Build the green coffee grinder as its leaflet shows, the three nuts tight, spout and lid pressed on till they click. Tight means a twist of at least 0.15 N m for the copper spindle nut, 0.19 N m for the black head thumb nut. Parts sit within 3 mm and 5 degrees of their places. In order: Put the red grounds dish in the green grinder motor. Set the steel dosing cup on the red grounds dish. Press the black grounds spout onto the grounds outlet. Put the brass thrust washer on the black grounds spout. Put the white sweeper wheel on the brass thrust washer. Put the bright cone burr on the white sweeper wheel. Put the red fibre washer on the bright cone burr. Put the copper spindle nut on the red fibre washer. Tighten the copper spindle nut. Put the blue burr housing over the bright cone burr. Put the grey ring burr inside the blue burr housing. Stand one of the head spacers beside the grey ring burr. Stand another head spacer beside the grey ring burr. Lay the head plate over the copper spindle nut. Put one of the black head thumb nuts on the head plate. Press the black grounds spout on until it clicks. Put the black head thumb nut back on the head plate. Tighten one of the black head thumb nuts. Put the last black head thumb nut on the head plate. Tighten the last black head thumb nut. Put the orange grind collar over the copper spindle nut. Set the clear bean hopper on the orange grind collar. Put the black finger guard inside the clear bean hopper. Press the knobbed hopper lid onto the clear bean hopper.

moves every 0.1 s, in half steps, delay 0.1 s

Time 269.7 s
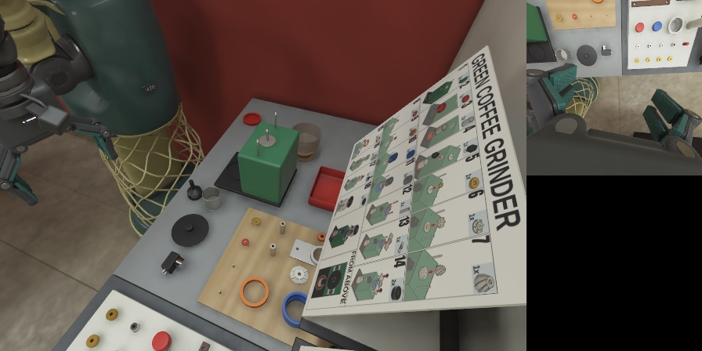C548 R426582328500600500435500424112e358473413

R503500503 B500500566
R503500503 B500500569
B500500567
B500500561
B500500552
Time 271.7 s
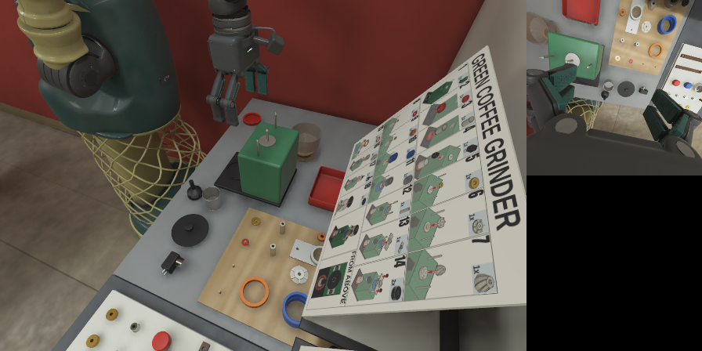C548 R485584371503600497454499411112e385473419

Re468508431
Re470510432
R500500500e471514431
Re473516432
Re475518432
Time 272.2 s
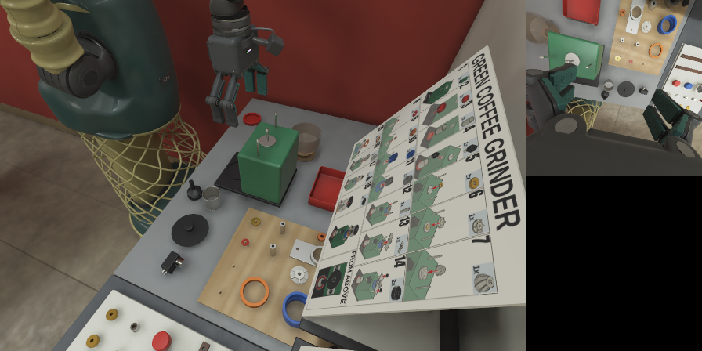C548 R485584371504600497454499411112e377476401

Re475522432
R499500502e477524430
Re478528431
Re481530431
Re484534431
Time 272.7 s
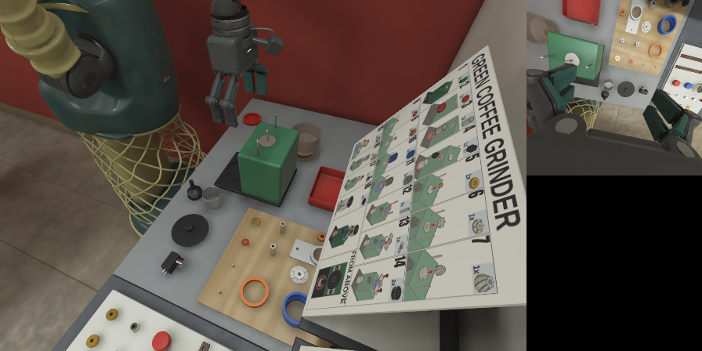C548 R485584371504600497455499411112e371483382

Re485536432
R500500500e487540433
Re488542434
Re491544434
Re493546435
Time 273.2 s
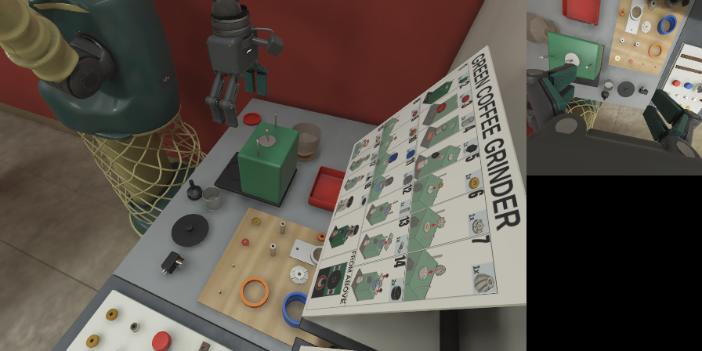C548 R485584371504600497455499411112e367493364

Re496550438
Re496552441
Re499552443
Re501554444
Re504556447
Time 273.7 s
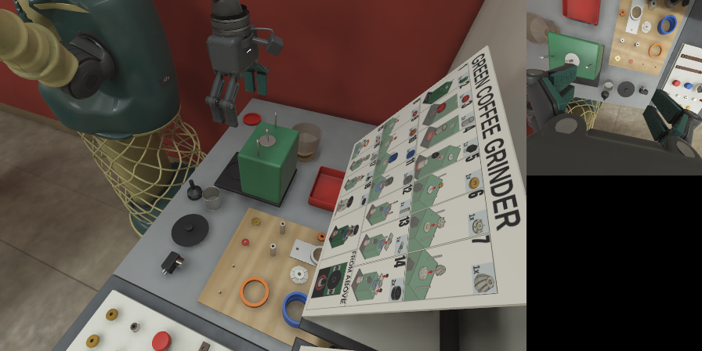C548 R485584372504600497455499411112e367507348

Re504556450
Re506554454
Re509554456
R499502502502502501500e510556459
Re510556462
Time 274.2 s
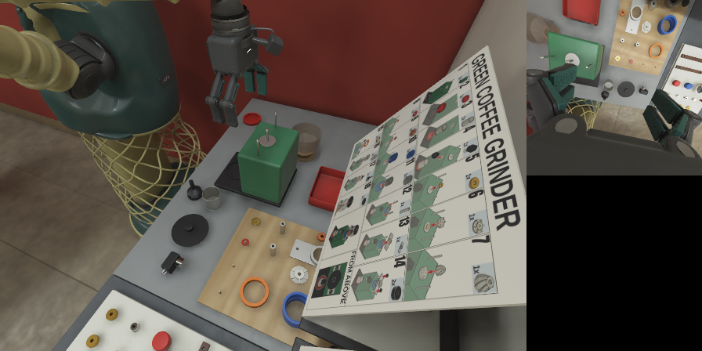C548 R485584372504600497454499411112e369522336

R511504522498504499481e522532482
R532508559497512495500e542492511
R543516591495516493500e555464534
R540524601495518491500e556458542
R528534599495518491500e553462543
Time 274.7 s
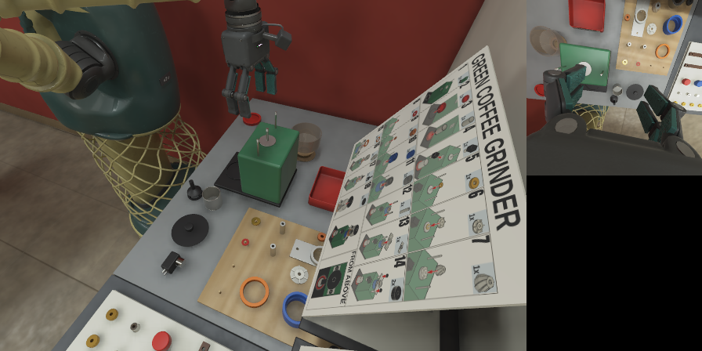C548 R493588388507599493444498417093e380520339

R519542595498512493500e553470540
R509550592498508496500e551476536
R500556590500508497500e547478535
R488558588501506496500e541480533
R475558585500506497500e538482533
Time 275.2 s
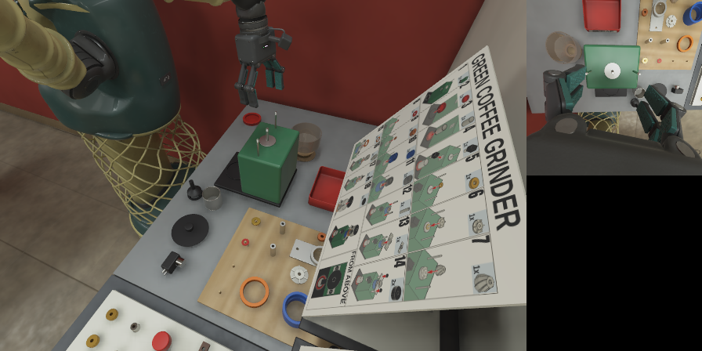C548 R494601412511599489437499423093e394513350

R462556582500506497500e532480533
R453552581500506497500e524478534
R443544577500504497500e518476535
R436540574500504497500e515474535
R431538570500504497500e514472537
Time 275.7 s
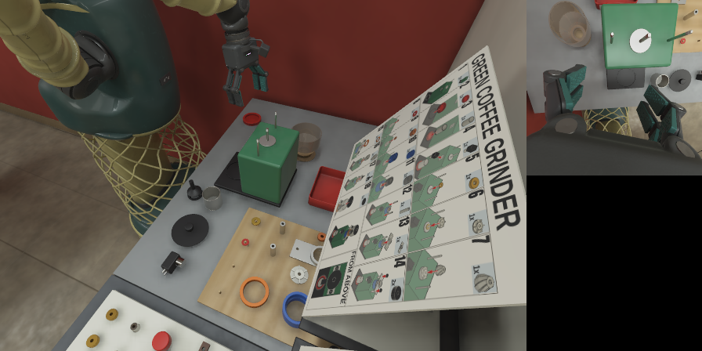C548 R481615434513598487433499426093e401506360

R431538570500504500500e517472542
R436540574500504500500e527472552
R443544575501504498500e540474565
R456552577501504498500e557478576
R469560580500504500500e574484590
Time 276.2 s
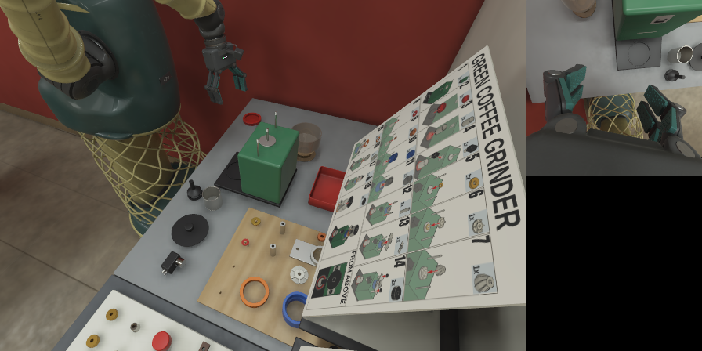C548 R465627454515598486430500429093e411498377

R487566580500502500500e585496596
R506570576e592510597
R522572574e594524593
R536572570e592534589
R546572565e587542583
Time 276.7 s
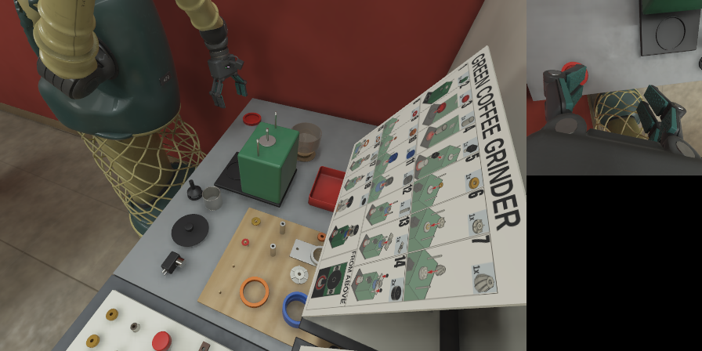C548 R467646474514598485429499430093e436501404

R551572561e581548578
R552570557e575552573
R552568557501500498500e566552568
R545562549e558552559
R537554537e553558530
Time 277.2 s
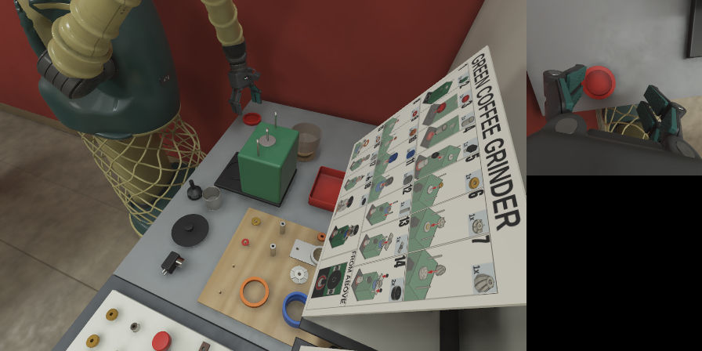C548 R480665489514598485429499430093e456515423

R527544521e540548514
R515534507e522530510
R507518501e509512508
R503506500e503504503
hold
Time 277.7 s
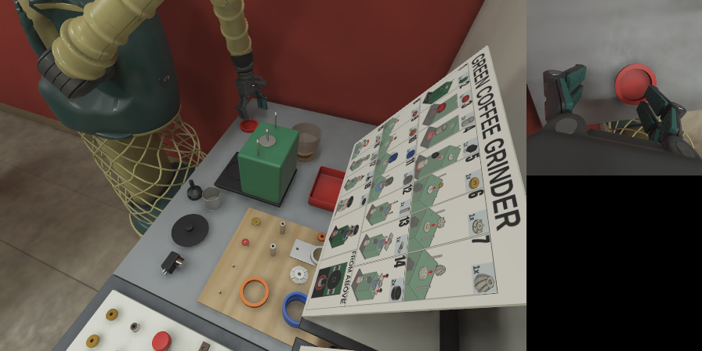C548 R484672492514598485429500430093e462523426

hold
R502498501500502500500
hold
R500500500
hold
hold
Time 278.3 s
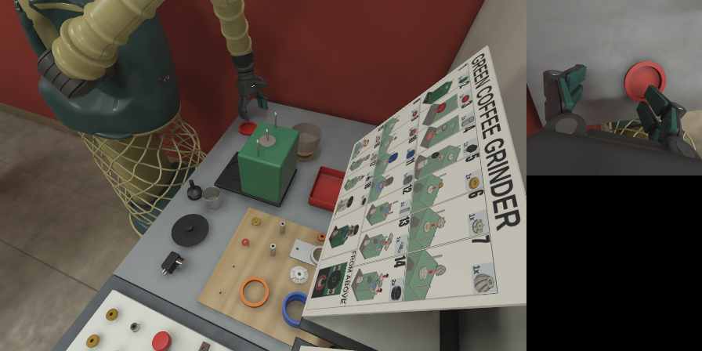C548 R484672492514598485428500430093e462523426

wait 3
R496496486
R492494468
R486490450e482484462
R482490442e479484453
R487494446e480486458
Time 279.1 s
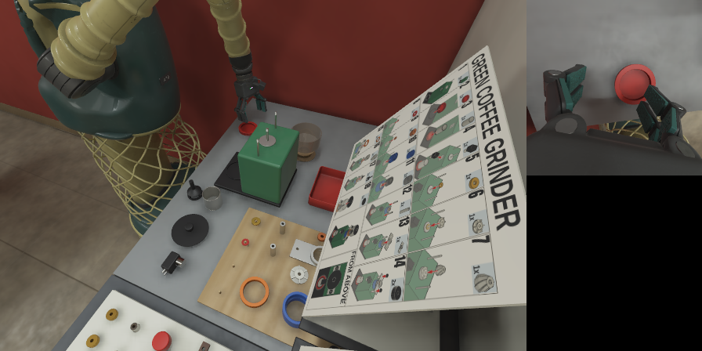C548 R482671484514598485428500431093e458519418

R491500457e485492468
R496508473e497502485
R499512489e505506497
R500510497e506506502
R501504498e502502501
